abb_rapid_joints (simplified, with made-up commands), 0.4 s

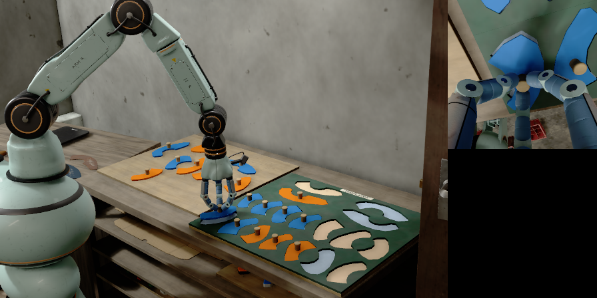R joints 42 41 110 7 26 86, 341 -321 55, 0 -1 -100, -70 -72 0, 12, tips 0 -13 146, 13 7 147, -12 8 146. Torso joints 313. Base. Camera -696 -1478 817, 63 69 -36, 72 -69 -6
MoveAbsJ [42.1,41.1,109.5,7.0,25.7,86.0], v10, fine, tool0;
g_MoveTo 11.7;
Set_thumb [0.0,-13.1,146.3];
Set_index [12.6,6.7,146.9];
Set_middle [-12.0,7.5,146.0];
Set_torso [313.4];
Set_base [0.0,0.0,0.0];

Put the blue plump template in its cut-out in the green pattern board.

MoveAbsJ [41.9,42.5,110.9,7.9,20.9,85.6], v40, fine, tool0;
g_MoveTo 0.0;
Set_thumb [0.0,-4.6,141.9];
Set_index [2.6,-0.2,141.7];
Set_middle [-3.2,2.9,140.9];
Set_base [-0.1,0.0,0.0];
